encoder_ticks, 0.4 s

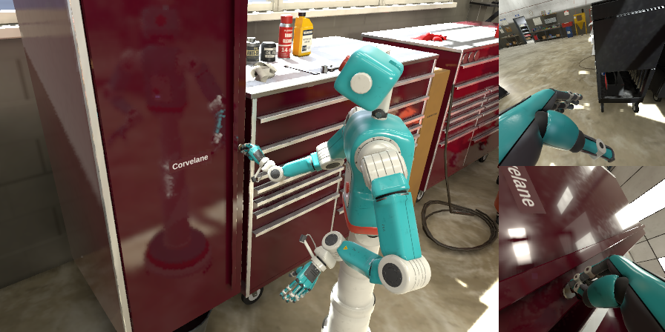R joints 16 38 -24 60 76 57 -52, 407 -378 996, 72 -67 -17, 34 13 93, 0, tips 9 30 80, 14 29 81, 1 39 84, -8 35 80, -18 30 72. L joints -19 40 -43 122 -44 -81 154, 224 177 880, 65 -17 -74, -25 -97 0, 63, tips 10 8 81, 14 -69 82, 3 -70 83, -8 -70 80, -19 -69 68. Torso joints 462. Camera 267 939 1610, 8 -89 -46, -99 -10 3
2225,2482,1777,2736,2912,2697,1452,0,9,30,80,14,29,81,1,39,84,-8,35,80,-18,30,72,1835,2500,1554,3431,1550,1127,3799,63,10,8,81,14,-69,82,3,-70,83,-8,-70,80,-19,-69,68,462

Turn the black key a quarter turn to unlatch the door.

2260,2429,1792,2675,2918,2768,1618,0,16,58,58,12,14,72,4,17,69,-7,30,77,-18,31,72,1833,2500,1554,3431,1548,1127,3800,63,10,8,81,14,-69,82,3,-70,83,-8,-70,80,-19,-69,68,462
